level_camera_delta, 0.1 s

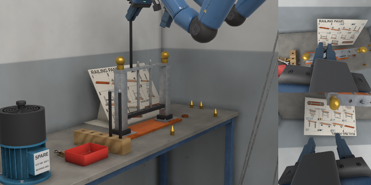R 127 11 2026, -35 92 15, -39 0 -92, 56. L -35 -25 1763, -43 71 55, 79 0 62, 11. Base. Camera 483, 0 17 99, 100 1 0

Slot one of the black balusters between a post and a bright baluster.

R500500500 L500539499500500500489 B500500500
